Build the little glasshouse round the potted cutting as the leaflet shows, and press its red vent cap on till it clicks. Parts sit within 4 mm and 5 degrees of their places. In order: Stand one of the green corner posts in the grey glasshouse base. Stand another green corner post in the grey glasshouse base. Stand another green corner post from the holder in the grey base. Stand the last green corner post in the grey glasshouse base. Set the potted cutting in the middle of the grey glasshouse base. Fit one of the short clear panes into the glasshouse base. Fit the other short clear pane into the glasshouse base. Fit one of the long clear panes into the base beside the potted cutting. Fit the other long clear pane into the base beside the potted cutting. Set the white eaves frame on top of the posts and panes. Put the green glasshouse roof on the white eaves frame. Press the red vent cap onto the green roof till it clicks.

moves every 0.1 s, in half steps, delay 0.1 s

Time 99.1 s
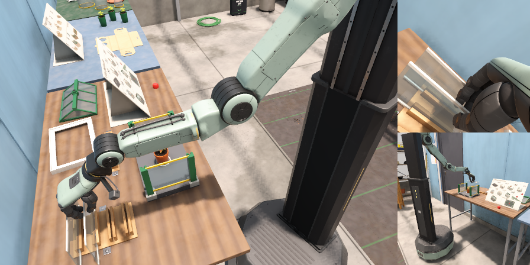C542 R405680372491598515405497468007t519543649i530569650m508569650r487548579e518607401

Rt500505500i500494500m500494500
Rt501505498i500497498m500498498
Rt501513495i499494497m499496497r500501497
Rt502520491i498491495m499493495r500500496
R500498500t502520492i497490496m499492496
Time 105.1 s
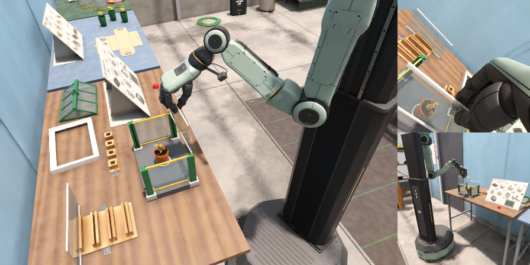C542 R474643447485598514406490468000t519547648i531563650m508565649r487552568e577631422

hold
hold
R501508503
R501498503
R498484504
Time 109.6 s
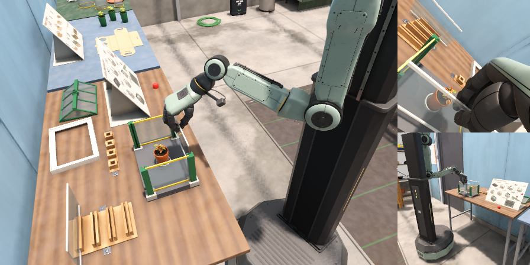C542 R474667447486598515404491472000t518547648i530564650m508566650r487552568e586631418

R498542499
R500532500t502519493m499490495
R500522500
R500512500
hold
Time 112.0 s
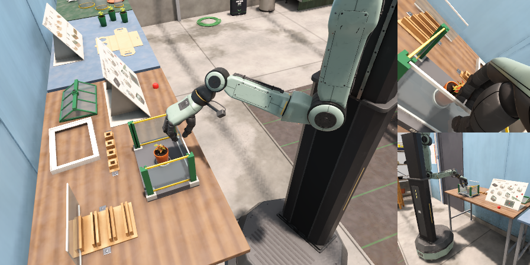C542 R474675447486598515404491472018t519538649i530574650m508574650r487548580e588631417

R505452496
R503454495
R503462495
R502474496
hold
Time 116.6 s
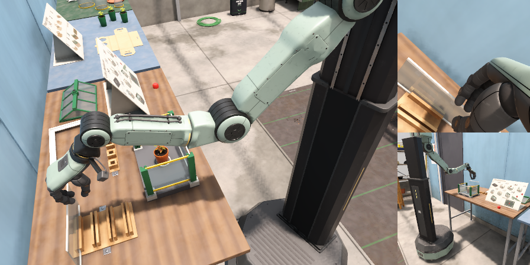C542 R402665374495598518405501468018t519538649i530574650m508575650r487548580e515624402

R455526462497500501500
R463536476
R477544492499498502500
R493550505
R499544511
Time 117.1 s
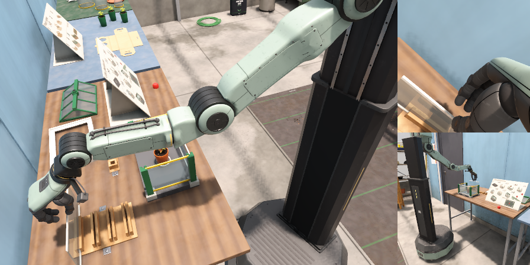C542 R392674366496598517405502468018t519538649i531574650m508575650r487548580e503609396

R500530509
R500514504
R501506503
hold
hold
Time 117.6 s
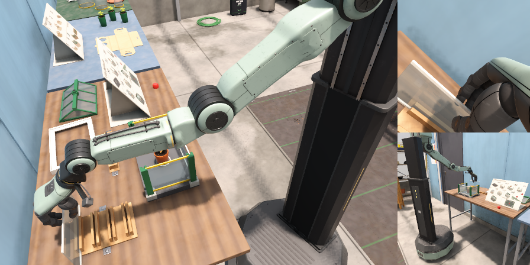C542 R392680368495598517405501468018t519538649i530574650m508575650r487548580e503609396

hold
Rt500502500i500498500m501498500
Rt500505500i500495500m501495500
Rt500505500m500495500
Rt500505500i500495500m500494500
Rt500505500i500495500m500494500
Rt500504500i500495500m500494500
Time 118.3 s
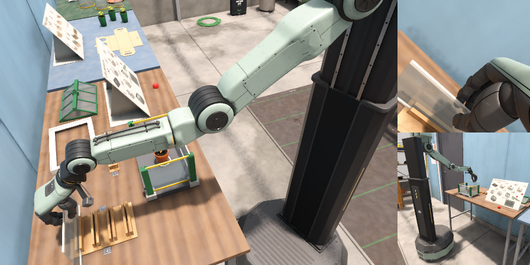C542 R392680368495598517405501468008t519543649i531569650m508569650r487548580e503609397

Rt500505500i500494500m500495500
Rt500504498i500498499m500498498
Rt501512496i499496498m499495497r500500497
Rt502520492i498493496m499492495r500500496
R500496500t502520492i498491496m499491495
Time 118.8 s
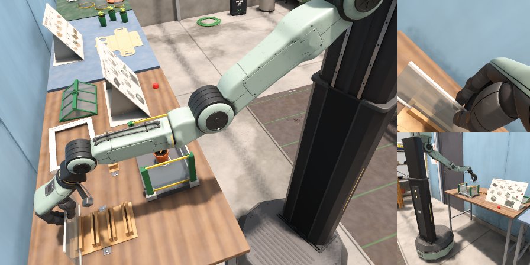C542 R392680368495598517405501468000t519546649i531565650m508565650r487548579e503609397

R500484500m499490495r500500496
R500470500t502519493
R500456500r500500497
R500448500r500501497
R500448500
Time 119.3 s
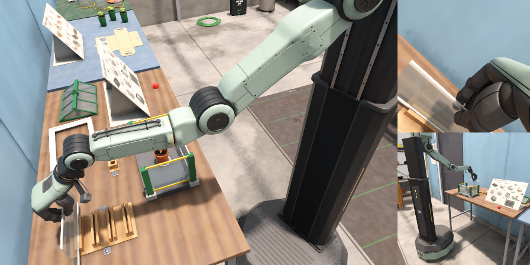C542 R392674368495598517405501468000t519547648i531565649m508565650r487548573e504611397

R500454500r500501497
R500462500
R500470500r500501497
R500484500
hold
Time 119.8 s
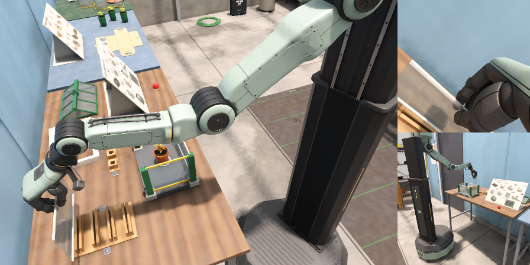C542 R392663368495598517405501468000t519547648i531565649m508565650r487550569e504611397

Rr500502499
hold
R503494504
R510482515
R520472531
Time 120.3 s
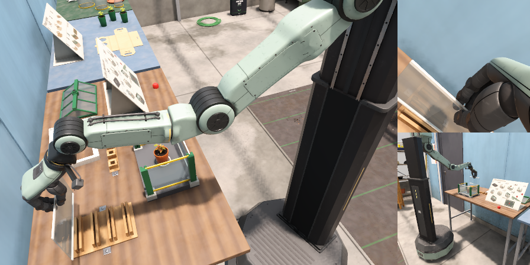C542 R392662368495598517405501468000t519547648i531565649m508565650r487552567e504611397

R533470554498502499500
R543470573
R550472585500502500500
R551470591
R553468592498500499500
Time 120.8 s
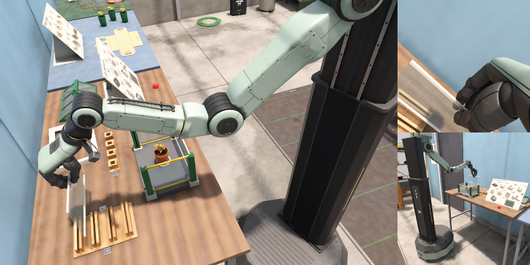C542 R401654384495599516405500469000t519547648i531565649m508565650r487552567e512622405

R553466592
R556466591498500499500
R557466589
R558464587498498499500
R558464583
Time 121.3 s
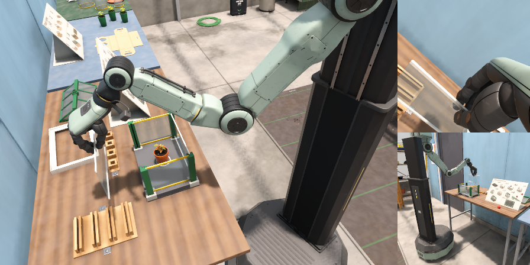C542 R418644411493599514405498468000t519547648i531565649m508565650r487552567e523632420

R558468579501498498500
R556472573501498498500
R551480561498498499500
R542490549498498499500
R529506534
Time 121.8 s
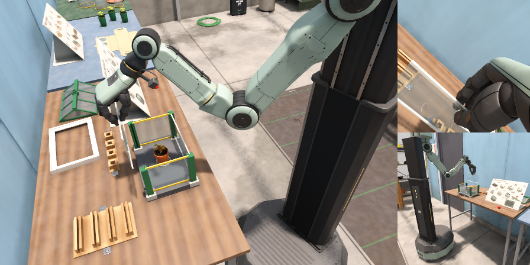C542 R431637429492599513406496466000t519547648i531565649m508565650r487552567e528635428

R519514519
R510510507
hold
hold
R497504501498498499500
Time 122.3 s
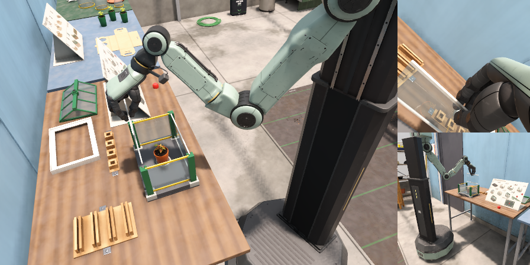C542 R436639434492599512406497466000t519547648i531565649m508565650r487552567e532637430

R497510501497498501500
R500512500
R501510498
R501508498
R500508500
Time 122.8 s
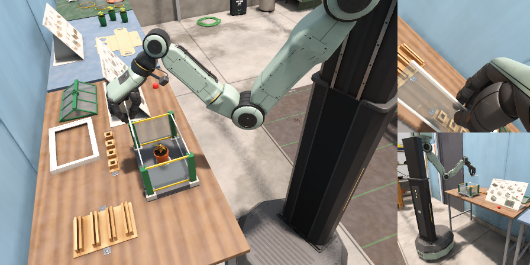C542 R436641434492599511406496465000t519547648i531565649m508565650r487552567e533638430

R500506504
R498504508
R500506504502500501500
R501508498
R503508495504500502500
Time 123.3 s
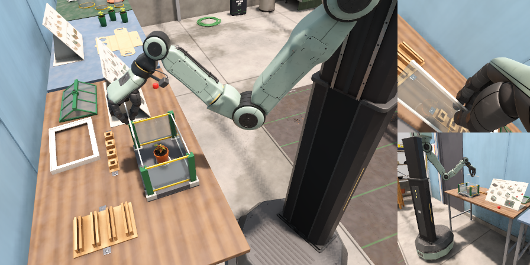C542 R435643435492599512406496465000t519547648i531565649m508565650r487552567e534638430

R501508494504500502500
R501510494504500502500
R504510493504500502500
hold
hold
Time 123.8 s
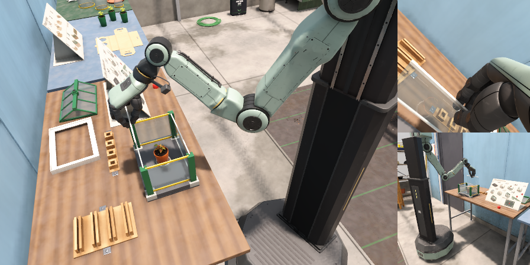C542 R436646434490598515406496465000t519547648i531565649m508565650r487552567e537640428

hold
R500514500
R500530500
R503544499503500499500
R503548499
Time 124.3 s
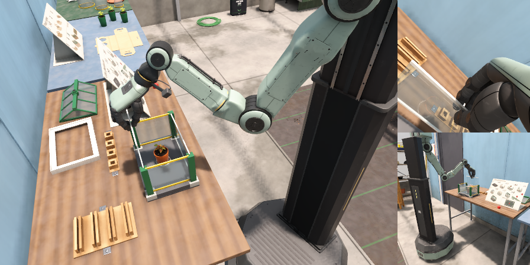C542 R436650434490598515406496465000t519547648i531565649m508565650r487552567e539641428

R503552499
R500552500
R500552500
R500550500
R501546498
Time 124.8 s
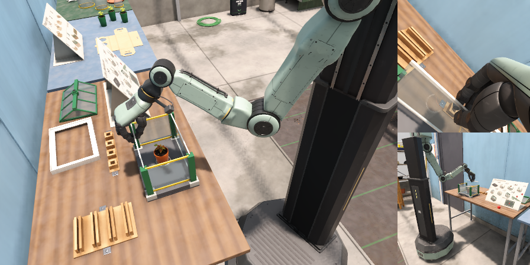C542 R436664434491598516406497465000t519547648i531565649m508565650r487552567e545644426

R501542498
R500534500
R502522501
R502510501
hold
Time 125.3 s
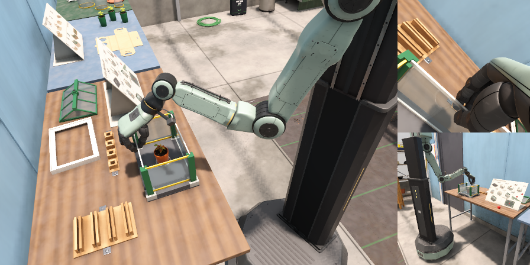C542 R436675434491598516406497465000t519547648i531565649m508565650r487552567e549645426

hold
R500500500t501509497i499495498m500495498
Rt501500500i500499500m500499500
Rt500499500i500501500m500501500
hold
R500502500t500500499i500501500m500501500
Rt500499500i500501500m500501500
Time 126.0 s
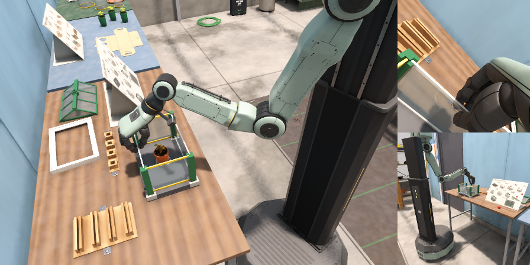C542 R436675434490598516406497465003t520545648i531566650m508566650r487552567e549645426

Rt500495500i500505500m500506500r500500501
Rt500492500i500508500m500509500r500498505
Rt500494500m500507500r500499506
Rr500499506
Rr500499506
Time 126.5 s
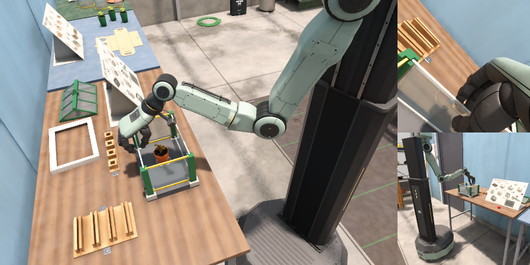C542 R436675434490598516406497465018t519538648i531574650m508575650r487551572e549645426

Rr500498505
Rr500498505
hold
hold
R500480500t500496500i500504500m500504500
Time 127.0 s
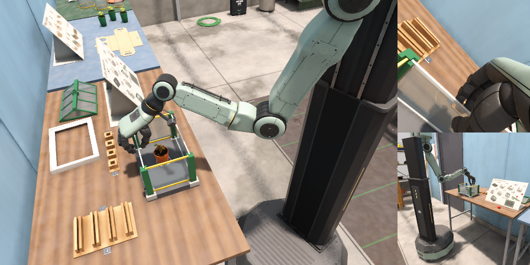C542 R436675434490598516406497465018t519537648i531575650m508575650r487548580e549645426

R502460496t500493500i500508500m500508500
R508444486496502498500t500490500i500510500m500510500
R517440468493502496500t500490500i500509500m500509500
R533450443491504495500m500506500
R548464423488506493500
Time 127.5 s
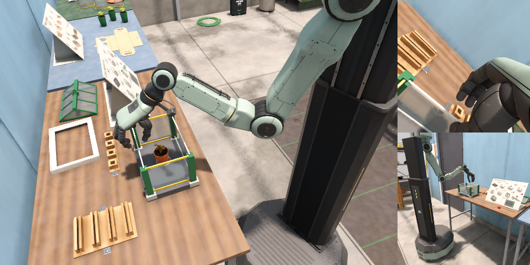C542 R439663429492599513406496466041t519527648i531586650m508586650r487548580e547645425

R554470420488506493500
R551472425489504492500
R545480438490502493500
R538486450492502494500
R530490461492502494500
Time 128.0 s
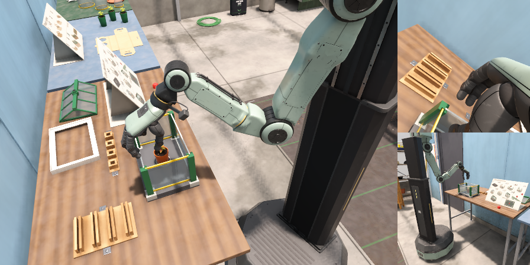C542 R454655407498600503404499471044t519524648i531587650m508588650r487548580e553647420

R520494472494502494500
R510498485
hold
hold
hold
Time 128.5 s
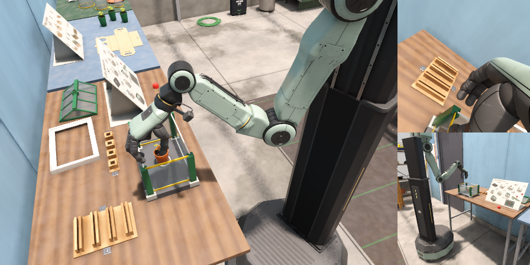C542 R456654403500600500404500472044t519524648i531587650m508588650r487548580e554647419

hold
B500500497
B500500493
B500500489
B500500486
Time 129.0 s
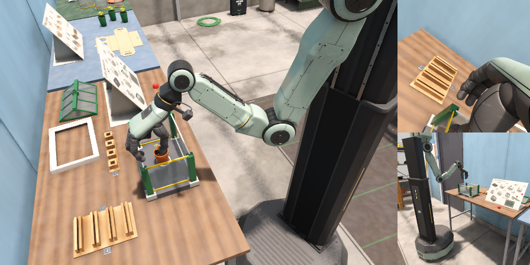C542 R456654405500600500404500473044t519524648i531587650m508588650r487548580e553647419

B500500483
B500500480
B500500477
B501500474
B501500470
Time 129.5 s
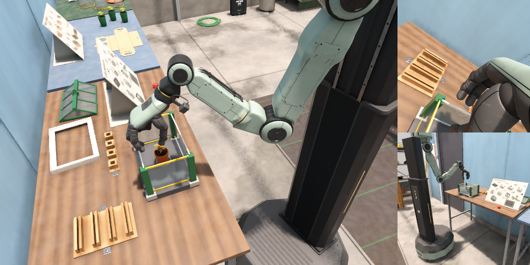C542 R454654416500600500402500480044t519524648i531587650m508588650r487548580e553647423

B500500467
B500500464
R501500503 B500500462
B500500459
B500500456
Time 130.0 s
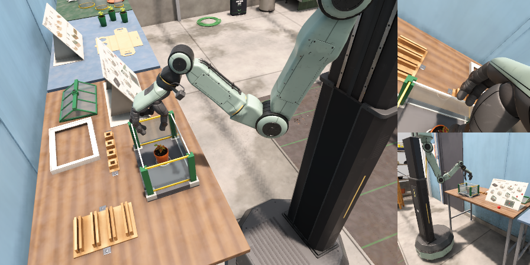C542 R453654436500600500400500494044t519524648i531587650m508588650r487548580e551647429

B501500453
B501500451
B500500448
B500500446
B501500444
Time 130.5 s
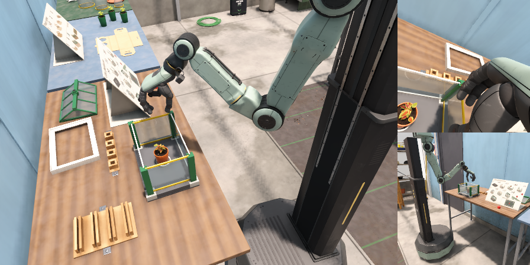C542 R457654463500600500401500513044t519524648i531587650m508588650r487548580e551647437

B501500442
R500500500 B500500440
B500500439
B501500437
B501500435
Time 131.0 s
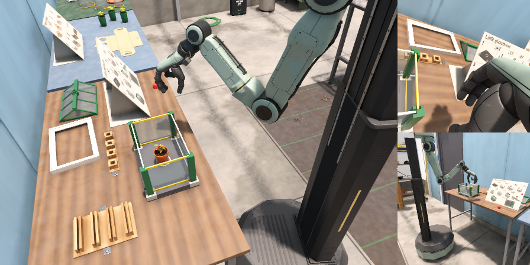C542 R467654495500600500406500535044t519524648i531587650m508588650r487548580e554647447

B500500433
B500500433
B501500432
B501500431
B501500430
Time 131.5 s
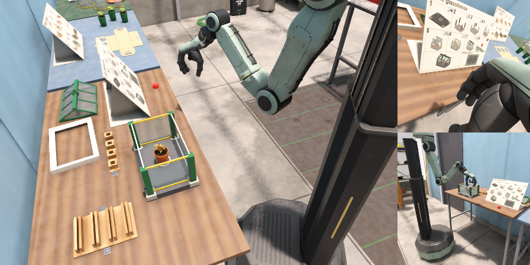C542 R488654526500600500419500558044t519524648i531587650m508588650r487548580e559647458

R500500500 B501500429
B500500429
B500500429
B501500429
B501500429
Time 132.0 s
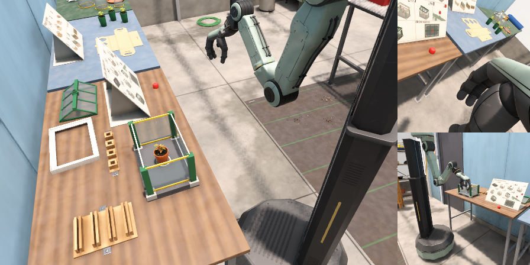C542 R521654555500600500440500580044t519524648i531587650m508588650r487548580e569647469

B500500430
B500500430
B501500431
B501500431
B501500432
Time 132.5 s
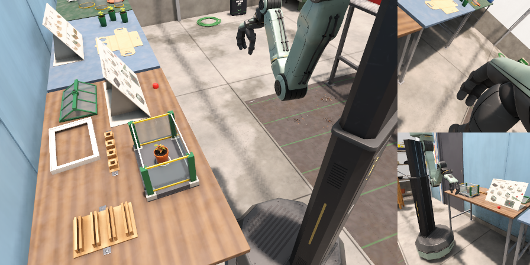C542 R553654570500600500461500592044t519524648i531587650m508588650r487548580e577647474

B501500433
B500500435
B500500436
B501500437
B501500439
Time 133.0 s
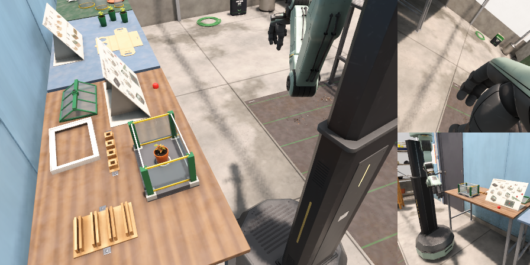C542 R589654576500600500486500599044t519524648i531587650m508588650r487548580e589647478

B500500441
B500500443
B501500444
B501500447
B500500449
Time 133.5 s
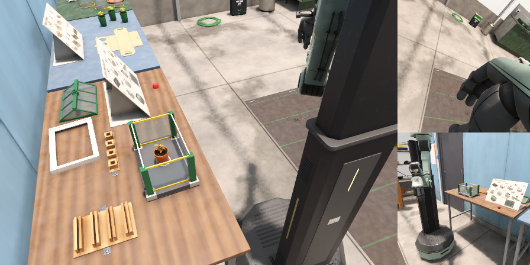C542 R621654575500600500509500600044t519524648i531587650m508588650r487548580e599647479

B500500452
B501500454
B501500457
R498500502 B500500460
B500500463
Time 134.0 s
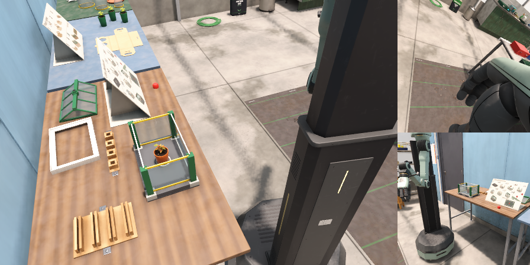C542 R646654568500600500526500597044t519524648i531587650m508588650r487548580e607647478

B500500466
B500500469
B500500471
B501500474
B501500478
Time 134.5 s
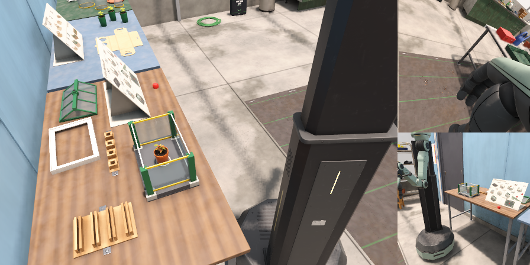C542 R662654561500600500538500592044t519524648i531587650m508588650r487548580e613647476

B500500482
R498500500 B500500485
B500500488
B500500491
B500500494
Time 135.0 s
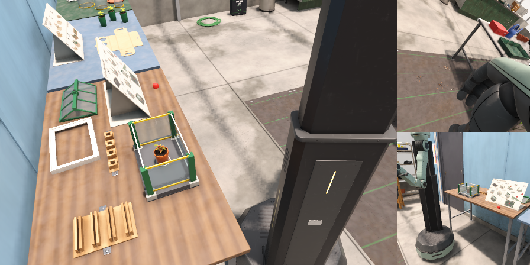C542 R670654557500600500544500590044t519524648i531587650m508588650r487548580e616647475

hold
B501500502
B503500507
B505500512
B508500516
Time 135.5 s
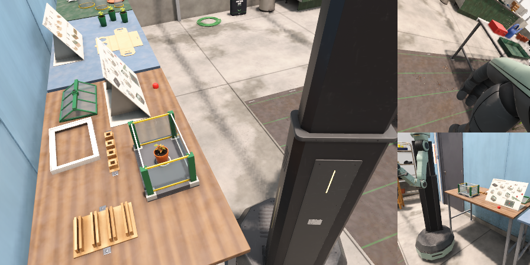C542 R669654559500600500543500590044t519524648i531587650m508588650r487548580e616647476

B510500521
R498500502 B512500525
B514500529
R498500500 B516501533
B518501537
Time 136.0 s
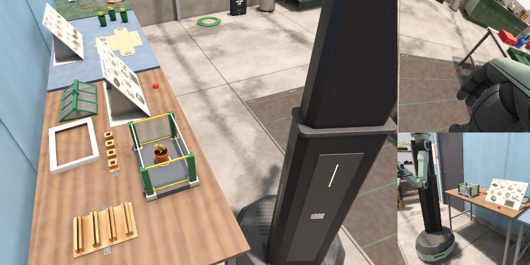C542 R658654571500600500535500594044t519524648i531587650m508588650r487548580e613647483

B520501539
B522501542
B523501547
B524501550
R498500500 B526501553
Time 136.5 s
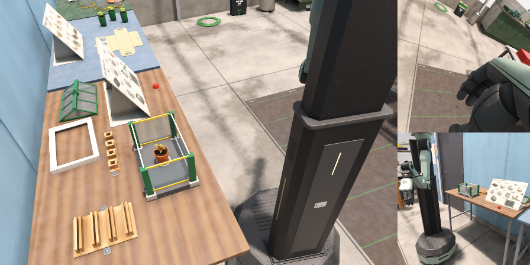C542 R634654591500600500518500598044t519524648i531587650m508588650r487548580e605647496

B528502556
B529502559
R498500502 B530502560
B531502562
B532502564
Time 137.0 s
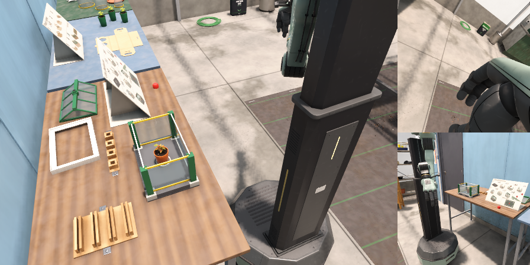C542 R596654612500600500496500600044t519524648i531587650m508588650r487548580e590647512

B533502565
B534502567
B534502569
B534502569
B534503569
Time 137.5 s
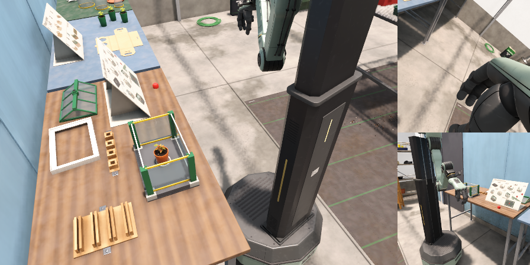C542 R549654625500600500470500595044t519524648i531587650m508588650r487548580e569647527

B534503570
B534503568
B534503566
B533503566
B533503565
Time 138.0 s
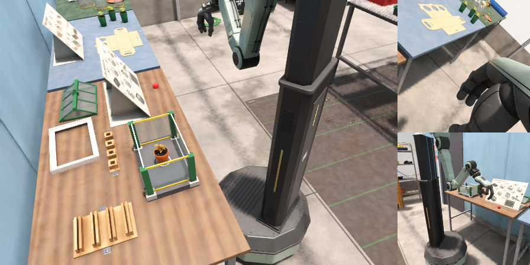C542 R498654624500600500445500584044t519524648i531587650m508588650r487548580e544647535

B532502563
B531502562
B530502562
B530502560
B528502556
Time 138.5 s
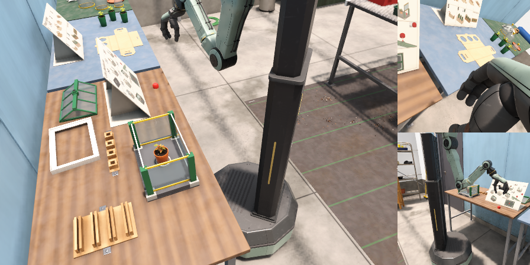C542 R450654610500600500425500566044t519524648i531587650m508588650r487548580e515647537

B526502553
B525502550
B524502547
B522502543
B520502540
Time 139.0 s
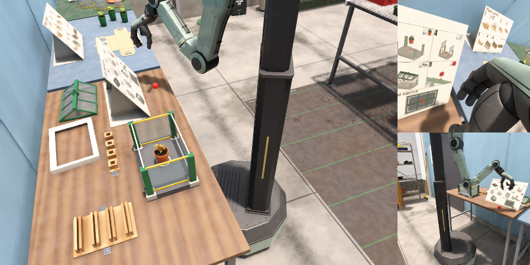C542 R420654593500600500414500551044t519524648i531587650m508588650r487548580e500647534

B518502536
B517501532
R502500501 B515501528
B513501525
B510501521
